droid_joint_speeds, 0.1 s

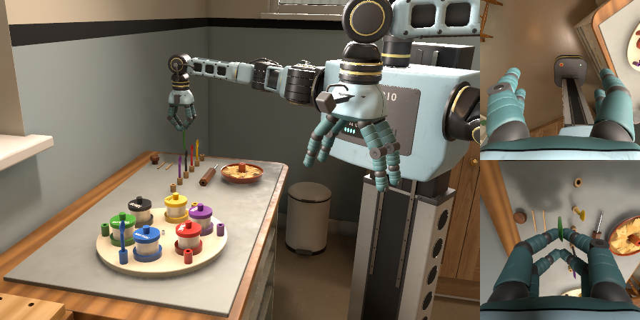R joints 99 121 -89 68 -98 96 1, 108 -747 167, 0 0 -100, -58 82 1, 0, tips 19 -7 130, 19 9 131, -19 5 130, -19 -5 130. L joints 142 37 -119 106 -50 87 -34, 411 139 335, 0 0 -100, 0 -100 0, 112, tips 19 66 131, 19 -66 131, -19 -66 131, -19 66 131. Torso joints 671. Base. Camera 964 482 561, -64 -69 -33, -74 67 2

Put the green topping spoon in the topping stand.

[0.16, -0.56, -0.22, -0.18, 0.01, -0.05, 0.39, 1.00, 0.000, 0.000, 0.000, 0.000, 0.000, 0.000, 0.000, 0.000, 0.000, 0.000, 0.000, 0.000, -0.01, 0.01, -0.01, 0.02, -0.01, -0.02, 0.01, 0.00, 0.000, 0.000, 0.000, 0.000, 0.000, 0.000, 0.000, 0.000, 0.000, 0.000, 0.000, 0.000, 0.010, 0.000, 0.000, 0.00]
